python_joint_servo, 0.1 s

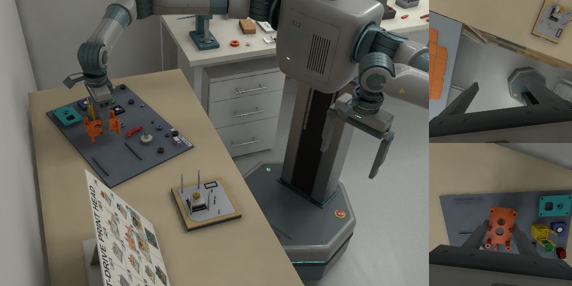R joints 90 49 -94 81 -90 86 -128, 686 -391 74, 1 -1 -100, -34 -94 0, 67. L joints 109 66 -87 124 108 -102 61, 454 345 251, 0 0 -100, 0 -100 0, 128. Torso joints 644. Base. Camera 1342 647 1043, -58 -49 -66, -67 74 4
right.servo_j([1.577, 0.847, -1.648, 1.406, -1.566, 1.496, -2.237])
right.gripper.move(0.067)
left.servo_j([1.904, 1.146, -1.511, 2.171, 1.894, -1.789, 1.066])
left.gripper.move(0.128)
torso.move(0.644)
base.move(0.000, 0.000, 0.000)

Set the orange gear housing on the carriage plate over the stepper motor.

right.servo_j([1.666, 0.744, -1.651, 1.473, -1.509, 1.562, -1.737])
right.gripper.move(0.061)
